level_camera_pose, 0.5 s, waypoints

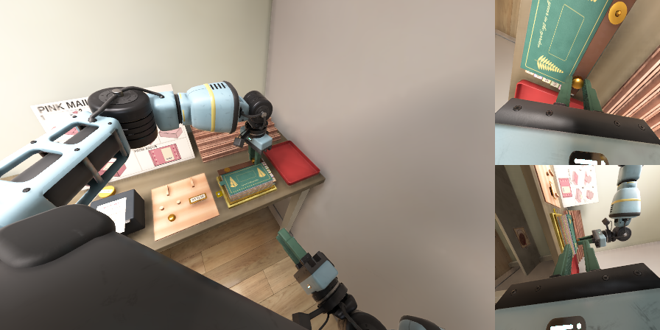R 89 425 151, -56 1 83, -1 -100 0, 22. L 27 438 441, 0 100 1, -62 0 78, 21. Base. Head 22 47. Camera 515, 0 73 68, 100 0 0
R522606288444501583499400500022 L507610360500600501438500578021 B500500500 E500500

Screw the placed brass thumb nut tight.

L507610360501600501404500529036 E499500
